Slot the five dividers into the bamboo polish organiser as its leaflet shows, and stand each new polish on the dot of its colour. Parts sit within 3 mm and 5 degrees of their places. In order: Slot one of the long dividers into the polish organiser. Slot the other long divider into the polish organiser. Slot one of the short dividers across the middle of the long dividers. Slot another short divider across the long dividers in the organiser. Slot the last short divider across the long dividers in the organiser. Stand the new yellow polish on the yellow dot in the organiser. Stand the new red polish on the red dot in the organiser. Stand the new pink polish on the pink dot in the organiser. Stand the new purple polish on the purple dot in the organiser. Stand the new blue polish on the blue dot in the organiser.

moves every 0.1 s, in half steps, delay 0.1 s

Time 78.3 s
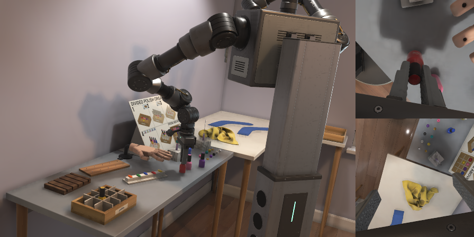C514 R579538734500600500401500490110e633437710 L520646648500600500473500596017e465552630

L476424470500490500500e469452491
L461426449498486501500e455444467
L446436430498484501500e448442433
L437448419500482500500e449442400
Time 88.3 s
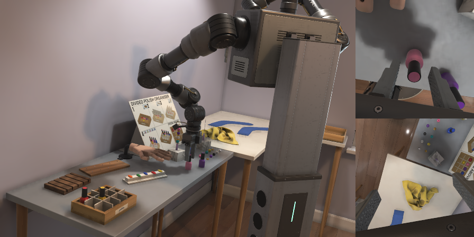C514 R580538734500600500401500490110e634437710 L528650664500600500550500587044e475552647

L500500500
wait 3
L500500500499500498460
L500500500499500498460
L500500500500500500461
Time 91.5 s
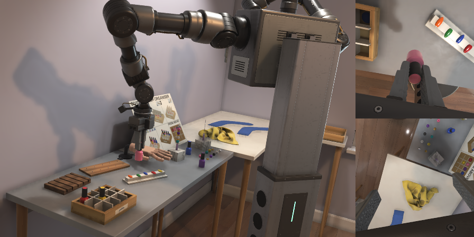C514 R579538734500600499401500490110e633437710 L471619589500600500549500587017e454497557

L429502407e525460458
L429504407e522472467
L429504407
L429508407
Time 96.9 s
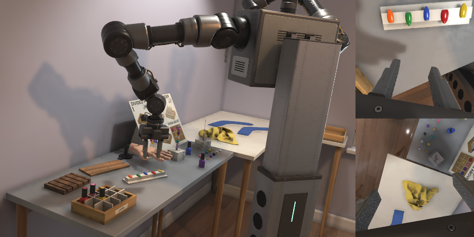C514 R579538733500600500401500490110e634437710 L490631610500600500595500531044e448523582

L575496592500526500500
L574498591498528501500
L573500589498528501500
L573500589498528501500e542548653
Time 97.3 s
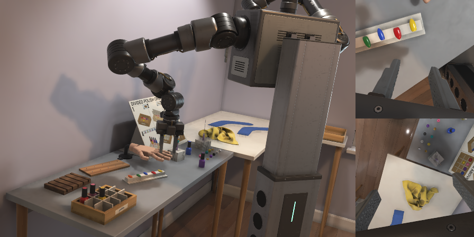C514 R579538733500600500401500490110e633437710 L505630629500600501599500511044e453539610

L574500591500528500500e553524663
L573500589500528500500e562500665
L573500589498528501500e569488658
L573500589498528501500e573484638
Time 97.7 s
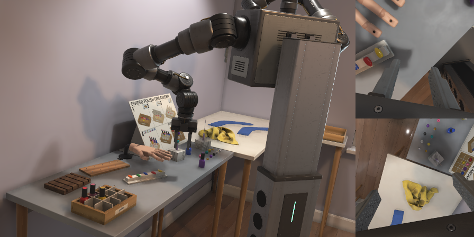C514 R579538734500600500401500490110e633437710 L520630648500600501600500491044e465541643

L573502589500530500500e578490612
L573504589500532500500e577498591
L572508587500530500500e577502577
L566512579500530500500
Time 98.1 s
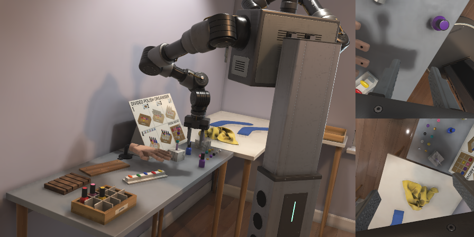C514 R580538734500600500401500490110e633437710 L535631666499600500595501470044e481540663

L556514566500528500500
L537514543500524500500
L521514525502518499500
hold
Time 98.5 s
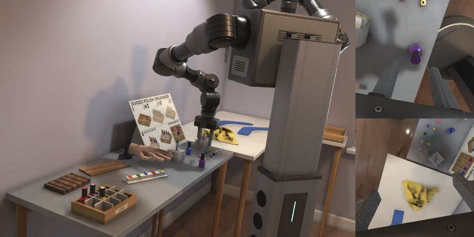C514 R580538734500600499401500490110e633437710 L545634678499600500588501453044e491541670

L501504502
L500500500
hold
hold
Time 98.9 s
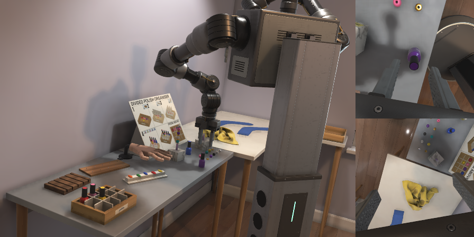C514 R579538733500600500401500490110e633437710 L546635679500600501587501451044e491541670

L497510492
L492522484
L491536482499500498500
L494546487
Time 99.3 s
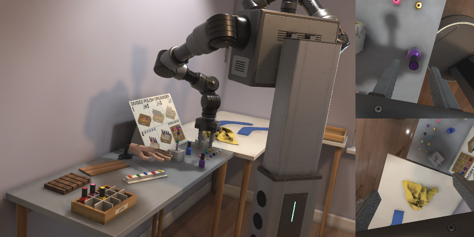C514 R580538734500600500401500490110e634437710 L545638677500600501587501451044e490544668

L497548492
L501542497
L500534500500500500500
L500526500
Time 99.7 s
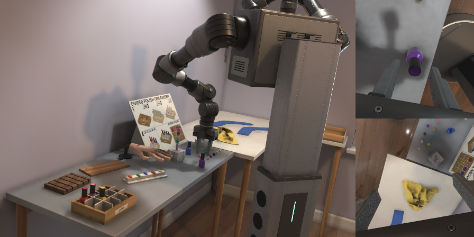C514 R580538734500600500401500490110e633437710 L545647676500600500587500451044e491549665

L500514500
hold
hold
hold
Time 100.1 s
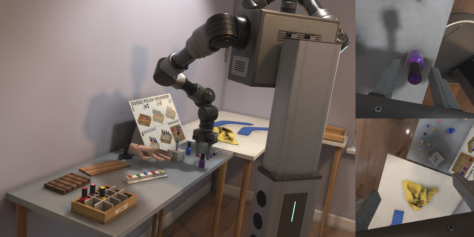C514 R579538734500600500401500490110e633437710 L544650676500600500587500451044e491550664

L500500500500500500460
L500500500500500500460
L500500500500500500460
L502500499500500500472
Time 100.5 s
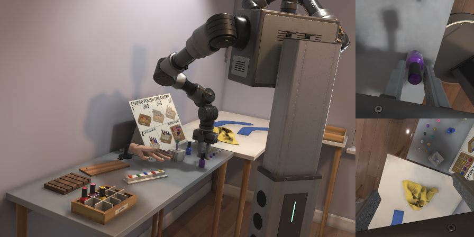C514 R580538734500600500401500490110e633437710 L544650676500600500587500451018e491550664

hold
hold
L500490500
L500472500
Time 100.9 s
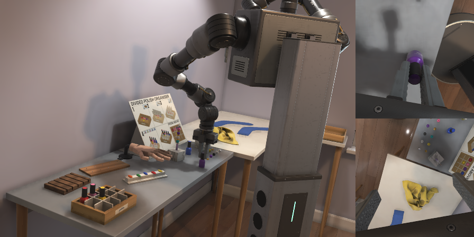C514 R580538734500600500401500490110e633437710 L545649676500600500587500451017e491550665

L494450494
L485432484
L471424466
L454428446
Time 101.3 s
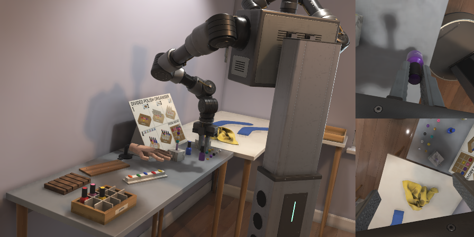C514 R580538734500600499401500490110e634437710 L542636673500600500587500451017e486543665

L441438429
L433450420e428460453
L429462415
L429470415
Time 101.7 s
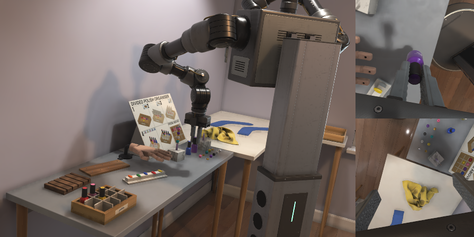C514 R579538733500600499401500490110e634437710 L529625657500600501587500451017e471535656

L428476413
L425480412
L424484411
L425486412
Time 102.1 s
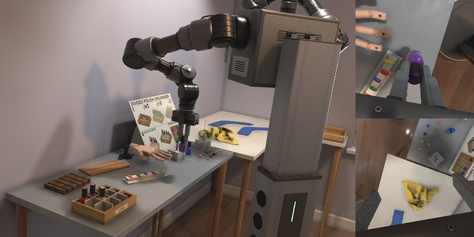C514 R580538734500600499401500490110e634437710 L513621639500600500587500451017e455531632

L427490411
L427492411
L428492413
L425492412
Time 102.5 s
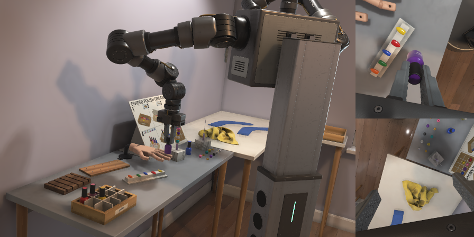C514 R579538733500600499401500490110e634437710 L498619621500600500587500451017e447522598

L424494411
L424496411
L428498413
L428500413
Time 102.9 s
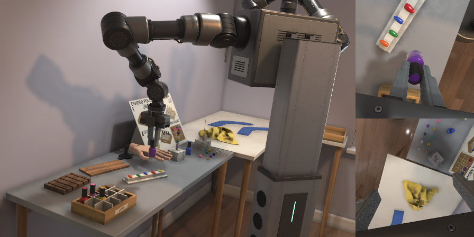C514 R579538733500600500401500490110e634437710 L482619602500600500587500451017e450507568

Re500500500 L425500412e534444415
L425502412e536452425
L428504413e532460442
L427504411e527466457
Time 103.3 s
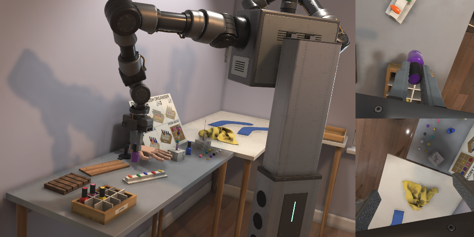C514 R580538733500600500401500490110e634437710 L467619584500600500587500451017e457496552

L425506412e522474467
L427510414e515486479
L431512418e506494491
L440516427
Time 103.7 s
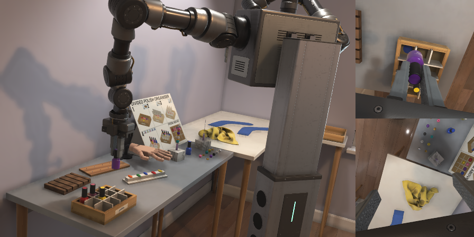C514 R580538733500600500401500490110e634437710 L452621567500600500587500451017e460492548

L454520446
L472526468e480514532
L489522486
L498512497
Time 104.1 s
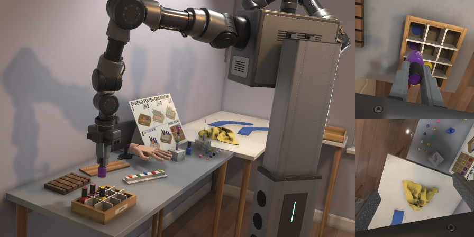C514 R579538733500600500401500490110e634437710 L445626558500600500587500451017e457494552

hold
hold
hold
hold
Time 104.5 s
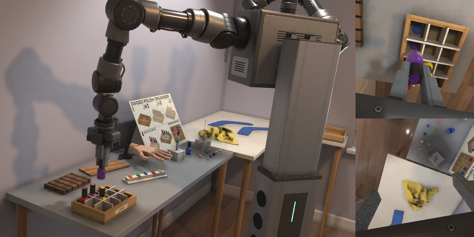C514 R580538733500600500401500490110e634437710 L445626558500600500587500451017e457495552

L500500500
hold
L498494501502500499500
L498490501505500497500e499490503
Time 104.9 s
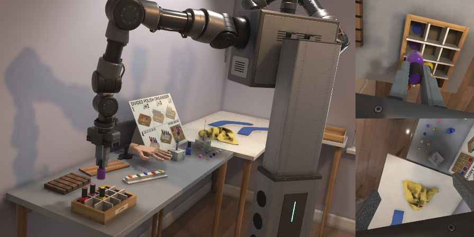C514 R579538734500600500401500490110e634437710 L445626559500600500587500451017e457495552

L498496501
L500506500
hold
hold
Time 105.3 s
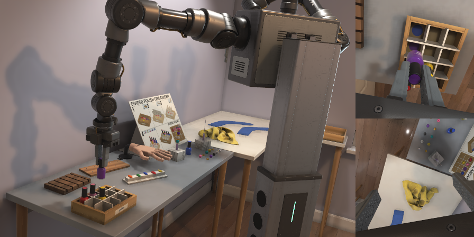C514 R579538733500600500401500490110e634437710 L445626559502600502587500451017e456495554

L500500500
hold
hold
hold
